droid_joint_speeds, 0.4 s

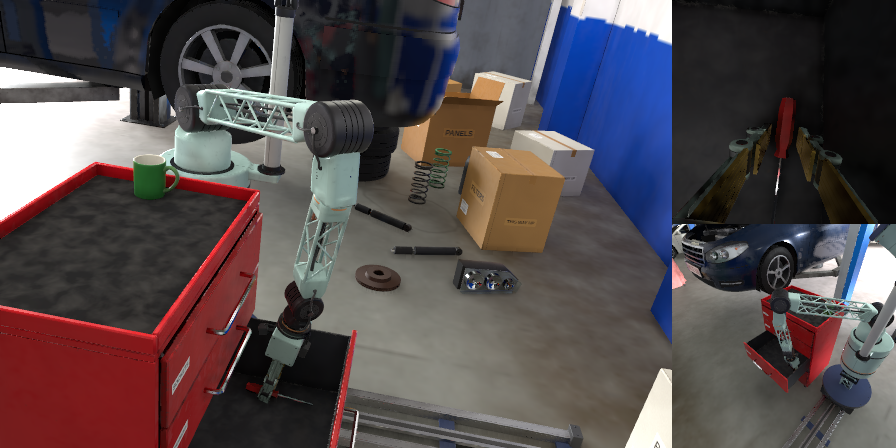R joints -44 74 116 -76 6 37, 429 340 29, -8 -21 -97, -99 12 6, 45. Torso joints 87. Camera 1754 537 1189, -91 -5 -42, -11 99 13

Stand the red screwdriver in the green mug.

[0.00, 0.00, 0.01, -0.10, 0.00, 0.09, 0.92, 0.000]
